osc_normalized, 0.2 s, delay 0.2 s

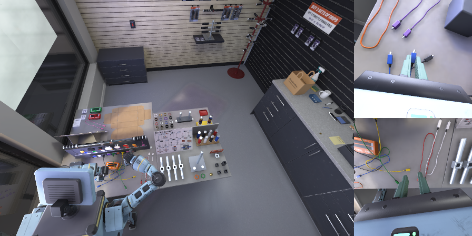R 412 -313 248, 7 2 -100, 20 -98 -1, 26. L 381 85 50, -7 62 -78, 99 11 0, 12. Base. Camera -70 -601 1642, 56 -11 -82, -15 -99 3

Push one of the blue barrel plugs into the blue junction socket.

[0.000, 0.000, 0.000, 0.000, 0.000, 0.000, 0.53, 0.159, 0.085, 0.071, -0.008, -0.005, -0.469, 1.00, 0.000, 0.000, 0.000]
